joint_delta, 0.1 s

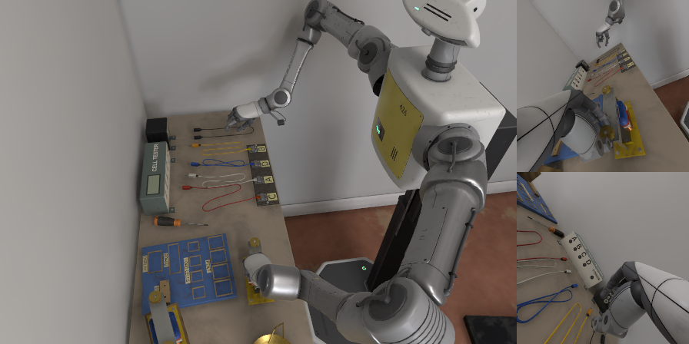R joints 31 89 -88 110 -52 -43 121, 523 -459 133, 48 -24 -84, 86 31 40, 22, tips 14 24 134, 17 77 135, 7 47 80, -11 43 71. L joints 72 70 -116 119 36 -5 29, 509 205 116, 2 -6 -100, -33 94 -6, 18, tips 16 -33 134, 27 -68 136, 7 -67 135, -11 -46 60. Torso joints 917. Base. Camera 591 752 1109, -10 -70 -71, -99 14 0

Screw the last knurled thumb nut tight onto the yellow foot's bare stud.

R498498500497496500503499t500500500i500500500m500500500r500500500 L620443340457508625467485t504460480i495523491m499517492r500500500 T502 B500500500
